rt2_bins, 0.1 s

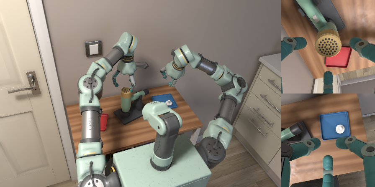R 509 -286 1067, 47 -6 -88, -61 -74 -27, 30, tips 0 -23 146, 20 11 147, -20 11 147. L 547 -66 1050, 0 0 -100, -98 -21 0, 78, tips 0 47 147, 41 -24 147, -41 -24 147. Base. Camera -346 254 1821, 69 -31 -66, -36 -93 6

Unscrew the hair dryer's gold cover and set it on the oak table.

0 128 128 128 128 128 128 202 128 128 128 128 128 128 128 128 128 128 128 121 128 128 122 140 128 125 127 124 131 127 132 131 127 128 128 128
